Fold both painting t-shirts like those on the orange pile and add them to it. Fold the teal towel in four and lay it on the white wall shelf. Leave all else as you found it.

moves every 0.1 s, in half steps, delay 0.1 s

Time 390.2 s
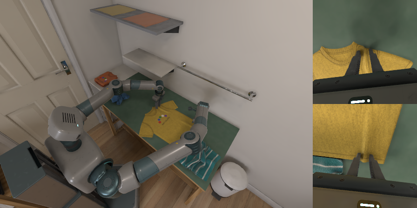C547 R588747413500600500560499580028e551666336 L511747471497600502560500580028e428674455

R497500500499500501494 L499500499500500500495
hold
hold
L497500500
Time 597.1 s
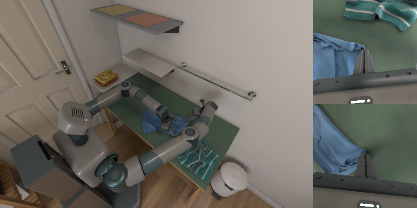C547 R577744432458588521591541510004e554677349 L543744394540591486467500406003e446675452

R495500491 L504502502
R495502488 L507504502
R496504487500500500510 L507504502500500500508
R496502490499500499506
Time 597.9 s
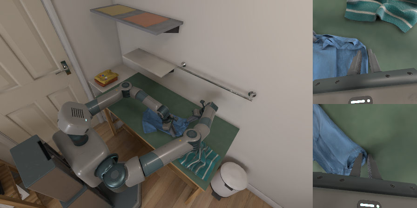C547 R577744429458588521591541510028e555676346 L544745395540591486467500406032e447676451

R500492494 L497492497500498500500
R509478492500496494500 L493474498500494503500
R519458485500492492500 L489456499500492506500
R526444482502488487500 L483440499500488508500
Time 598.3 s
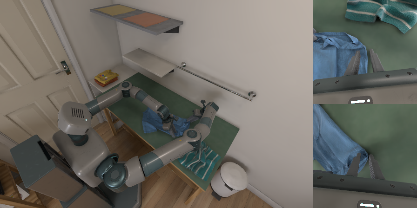C547 R579742428460589520591539511028e555675346 L544742394539591487469499405032e447673451

R527442479501488486500 L480438499498486510500
R516454482501486486500 L473450503495478512500
R505470485499486487497 L464466508492472512503
R495480488499486487500 L458476513492466512500
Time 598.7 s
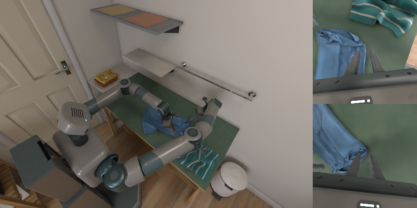C547 R583734425465592518593532519025e556669344 L540733395534593489481495402032e447667450

R492484488501486489500 L455480513494464514500e488476508
R491482487501486489500 L454480512492464515500e485472508
R491482487501486489500 L454480512492464515500e485472508
R491484487499486487500 L454480512492464515500e484478509
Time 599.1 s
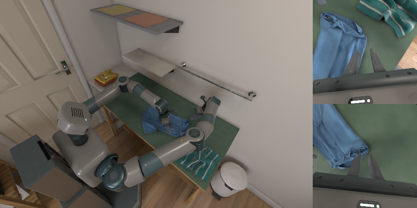C547 R582731423470594515593525527025e557665340 L532730397528596491503490401035e444662452

R492482488501486486497 L454480512492464515500e488486508
R492482488502486487500 L454480512494462514500e487486509
R493484490501486489500 L458482511494464514500e488488508
R495488491 L468486507495476510500e491490505
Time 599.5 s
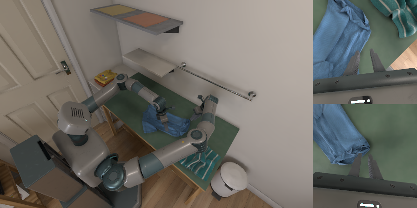C547 R582729422476596514592518535022e558661336 L525727399522597493526487404035e441658454

hold
hold
hold
hold
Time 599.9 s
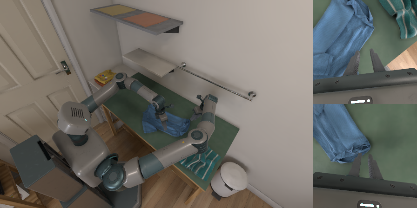C547 R581728421477597513592517537022e558661336 L523726400520598492531486406035e440657454

hold
hold
R494496500
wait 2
R497496500501500499500
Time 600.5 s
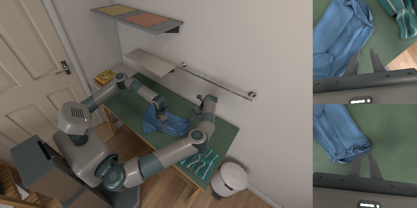C547 R581728421477597513592517537022e558661336 L523726400520598492531486406035e441657454

hold
hold
hold
R494492497499494496500 L484492503498488504503
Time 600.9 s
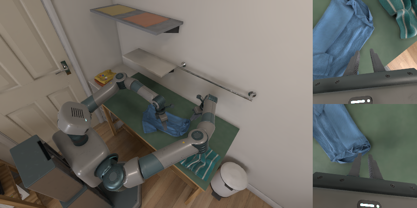C547 R581728421478597513592516537022e558660335 L523726399520598492531486406035e441657454

R493488493500490492497 L468486507495474510500
R492484488501486489500 L457480509492466512500
R492482488502486487500 L453480510492464512500
R492482488501486489500 L453480510494464514500
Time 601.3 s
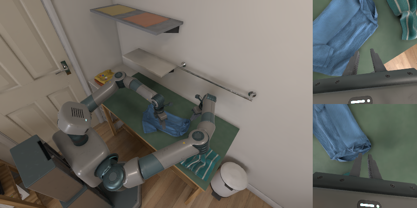C547 R580726420482598512590511543019e559658333 L518724401515598492547485413038e438655456

R492484488499486487500 L456482510494462514500
R489486488499486490500e497480497 L461484511494462511500
R485490489499484493497e497486500 L464490511497460508503
R483494491497484494500 L467492511500460506500
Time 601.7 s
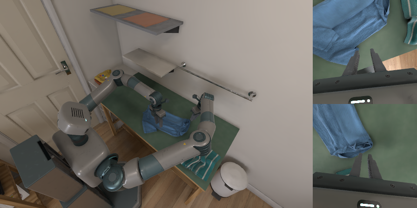C547 R579724418487599511586506551016e559654330 L511721403511599492567487427039e434652458

R481496491497482494500 L468494510500460506500
R482496489497482494500 L468494510500460506500
R482496489497482494500 L468494510500460506500
R482496489496484496500 L468494510501460504500e484478503
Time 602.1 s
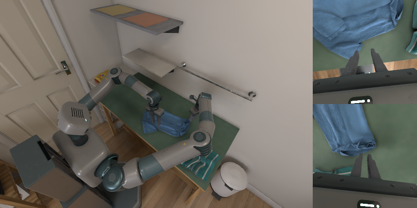C547 R577724416490599508580503560016e559653329 L506721405509599494583489445041e431649459

R481496491496484496497 L468494510501460504500
R481496491497482494500 L467494511501460504500
R481496491497482494496 L467494511500460506500
R482496489497482494500 L468494513500460506500
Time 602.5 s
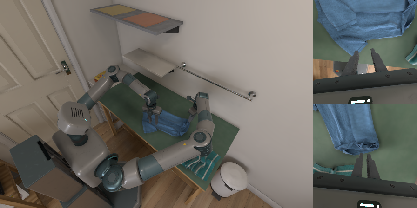C547 R574724415492600505574502568011e559652328 L501720406508600497594492467041e428645460

R481496491497484494500 L468494510500460506503
R481496491497484494500 L468494510500460506500
R481496491497482494500 L468494510501460504500
R481496491496482496500 L468494510501460504500
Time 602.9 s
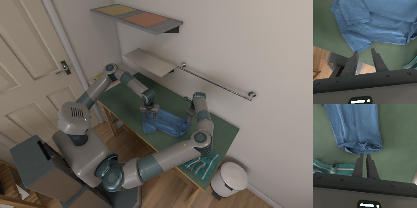C547 R571723413495600503566501575011e559651327 L496719408505600498599495490044e425642460

R483496491497482497503 L468494510501460504500e484480501
R483496491499484496500 L468494510500460506500e484480501
R482496489497484494495 L468494510500460506500
R481494491497482494500 L467494508500460506500
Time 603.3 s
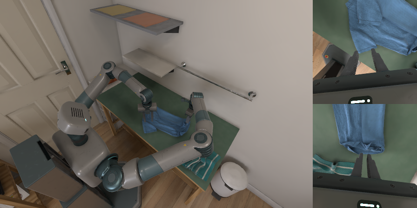C547 R568723412498600501558500581007e559650326 L491718410502600499599498515044e422638461

R482494492496484496500 L468494510501462504500
R488496495497488497500 L477494507501474504500
hold
hold
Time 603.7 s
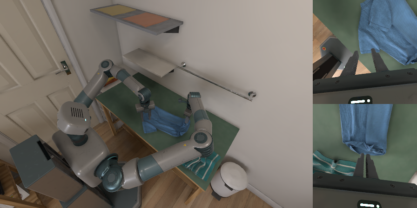C547 R566723411500600500552500586007e558649326 L487718411500600500595500532044e419636461

hold
hold
R480514510501498499522
R464532519503496497540
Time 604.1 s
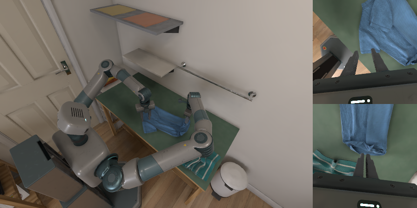C547 R566723411500600500552500586015e559649326 L487718411500600500595500532044e419636461

R449548527503496497537
R447550531506494497529
R447550531506494497500
R449548530e494520532
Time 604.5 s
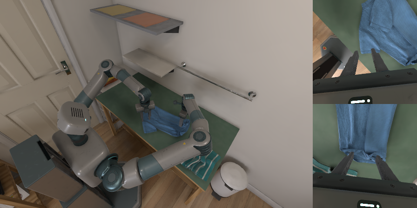C547 R558732416501600502549497587075e558652330 L487718411499600500595500532044e419636461

R453542526503496497500e491514532
R459538521501498499500e493516531
R464534517e493514528
R468530515
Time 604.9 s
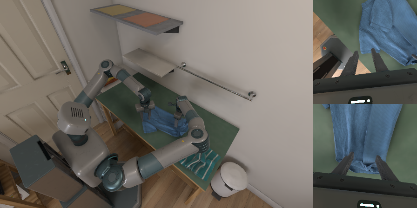C547 R550739420502600504547496588075e557654334 L487718411500600500595500532044e419636461

R481524506
R499518499
R513514491
R518512487
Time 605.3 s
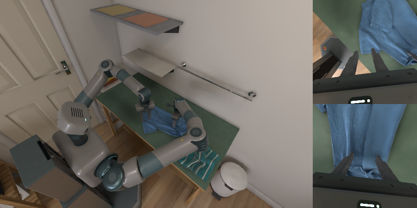C547 R549743421502600504547496588075e557656336 L487718411500600500595500532044e419636461

R522508486
R525504483
R528500483
R529498482
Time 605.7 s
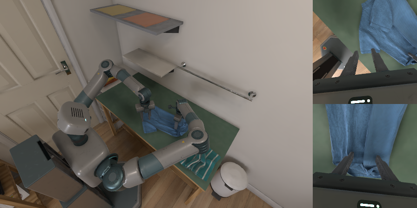C547 R554745418502600504547496588075e559657333 L487718411500600500595500532044e419636461

R529498482
R531498483
R531498483
R531498483
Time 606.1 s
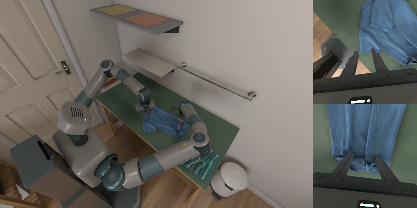C547 R559745415502600504547496588075e560658329 L487718411500600500595500532044e419636461

R529498482
R528498483
R528498483
R526498484
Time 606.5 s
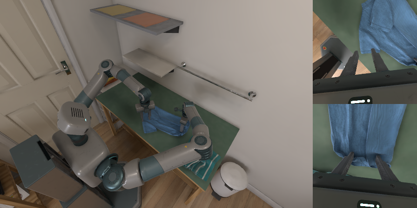C547 R565745412502600504547496588075e561659326 L487718411500600500595500532044e419636461

R526498484
R525500483
R525500483
R525500483
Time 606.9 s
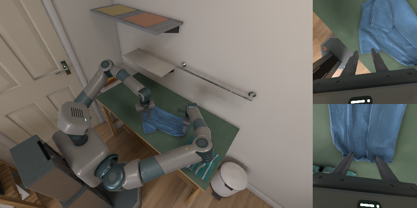C547 R569745409502600504547496588075e562660323 L487718411500600500595500532044e419636461

R525498483
R525498483
R525498483e502500493
R523494484
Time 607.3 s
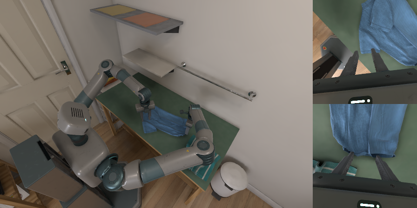C547 R574746407502600504547496588075e563661321 L487718411499600500595500532044e419636461

R515472487
R503448489
R495430491
R490428492
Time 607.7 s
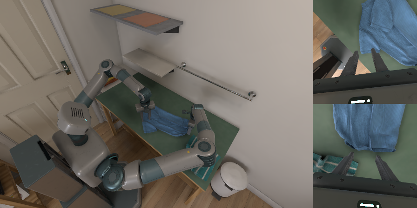C547 R576739405502600504547495588075e563657318 L487718411499600500595501532044e419636461

R492448494
hold
hold
hold
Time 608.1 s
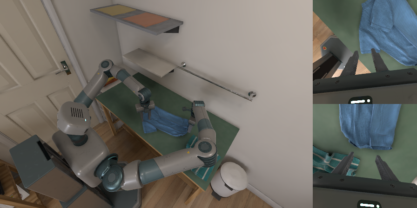C547 R576733404502600504547496588075e562655317 L487718411499600500595500532044e419636461

hold
R485496498500500503496 L497506497499486499500
R473496497500498503492 L499512496499474499500
R465494494500498503500 L500518494500464500500
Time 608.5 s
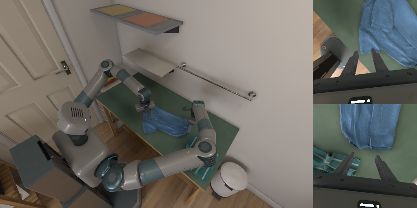C547 R574733404501600504547496588067e562654317 L487719411500600500593500538044e419636461

R462494494500498503495 L499518493500462500500
R462496494500498503500 L499518493501462499500
R462496494498498504496 L499518493501464499500
R462496494498498504500 L499518496500464500500e509496492
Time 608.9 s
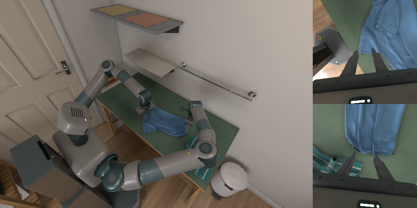C547 R568732403499600504546497589058e562654316 L487722410500600500582500558044e421636460

R462496494500498506496 L499518496500462500500
R462496494e499494499 L500518494500462500500
R462496494501498504495 L499520493500462500500
R462496494498496504500 L500518494500464500500
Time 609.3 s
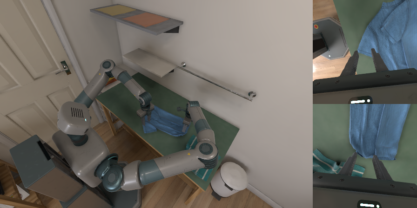C547 R562732402497600504545498589049e562653315 L487726409499600500567500575044e423635458

R462496494498498504496 L500518494499464499500
R462494494498498504500 L500518494501462499500
R462498494500498503497 L499520493501464499500
R464512492500498503500 L499530496500476500500
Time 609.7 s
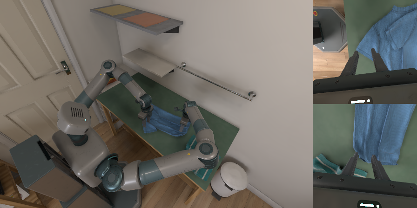C547 R555732401494600503544500590042e562652314 L488729408500600500548500588044e424635457

R466528493501498501497 L497542497500488500500
R469540493 L497550500
R472542493500500500500 L497550500
R479530492 L497534500
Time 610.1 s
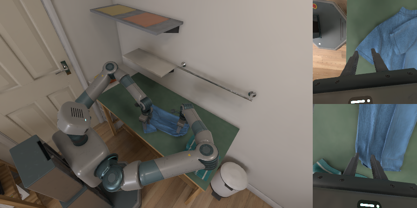C547 R550738399494600503543500590039e563655314 L488737408499600500543500590044e427639458

hold
R494502500
hold
hold
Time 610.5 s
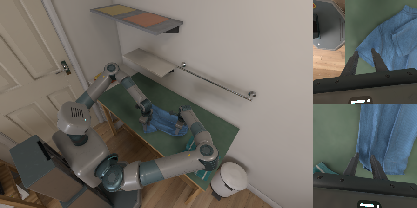C547 R549740399494600503543500590039e563656314 L488740408500600500544500590044e427640458

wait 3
R500498500
hold
L497500500
hold
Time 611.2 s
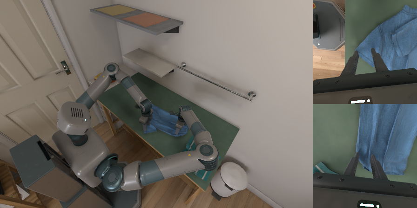C547 R549740399494600503543500590039e563656314 L488740408500600500544500590044e427640458

hold
R496504498 L497506500
R496512498 L497514500e503504500
R496520498 L497520500e506510500
R496520498 L499520501
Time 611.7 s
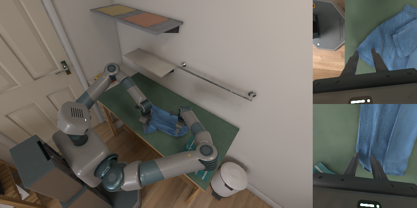C547 R549742399494600503543500590039e563657314 L488742408500600500544500590044e428641458

R496520498 L500520500
R496520498e500504508 L500520500
R496520498e500504508 L497522500
R496518498500500500497e501508507 L497520500
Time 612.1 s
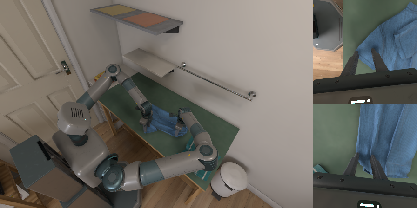C547 R549746399494600503543500590039e563658315 L488746408500600500544500590044e429643458

R496512498 L497514500
hold
L497502500
hold
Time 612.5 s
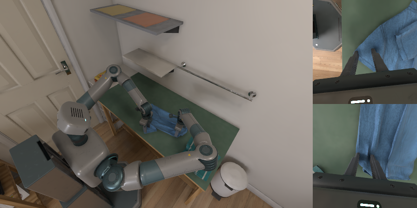C547 R549747399494600503543500590036e564659315 L488747408500600500543500590044e430644458

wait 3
R497500500500500500497 L499502501500500500495
R497500500500500500504 L499502501500500500490
hold
R497500500500500500497 L500502503500500500497
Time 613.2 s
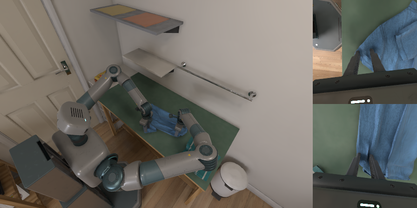C547 R549747399494600503543500590030e564659315 L488747408500600500544500590034e430644458

hold
R497500500500500500497 L500502503500500500496
L498502504
R497500500500500500497 L498502504500500500496
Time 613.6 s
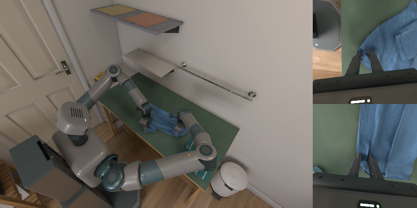C547 R549747399494600503543500590025e564659315 L488747408499600500544500590028e430644458

L500502506
R497500500500500500497 L498502504500500500496
L500502506
R497500500500500500496 L500502503501500499496
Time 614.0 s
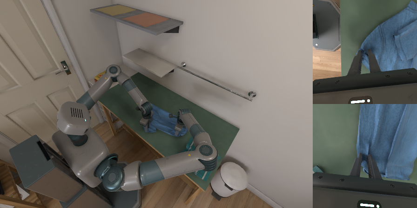C547 R549747399494600503543500590019e564659315 L488747409499600500543501590020e429644458

hold
R499500501500500500497 L500502503501500499496
hold
R499500501500500500494 L500502506500500500494
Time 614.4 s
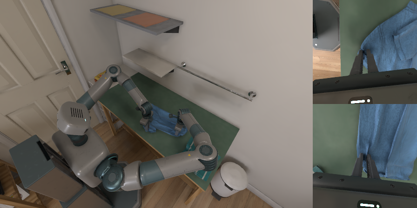C547 R549747399494600503543500590013e564659315 L489747409500600500543500590012e429644458

R497500500500500500494 L500502506500500500494
R497500500500500500495
L498502504500500500495
hold
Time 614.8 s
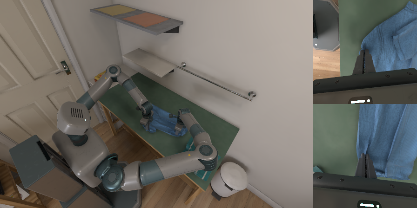C547 R549747399494600503543500590003e564659315 L489747410500600500543500590002e429645459

hold
hold
hold
R497492500496500501500 L498488504
R499484501494500503500 L500474506500500500500
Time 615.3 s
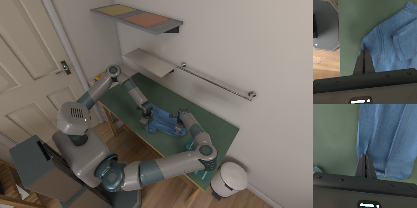C547 R549747399493600503543500590003e564659315 L489747410500600500543500590002e429645459

R499478501493500504500 L500462506497500500500
R499476501493500504500 L500456506
R499476501490500504500 L502454509496500501500
R501478504490500504500 L506454516
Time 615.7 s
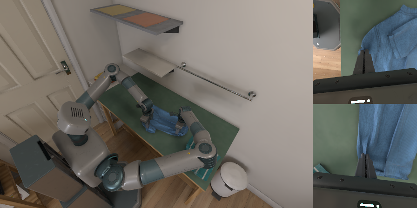C547 R549744399491600498543506590003e563658318 L490740411500600498543502590002e426642459

R501480507488500505500 L509454522497500503500
R501480507488498505500 L509456525497500503500
R501482507486498505500 L511458527496500501500
R502482509487498506500 L511464530496500501500
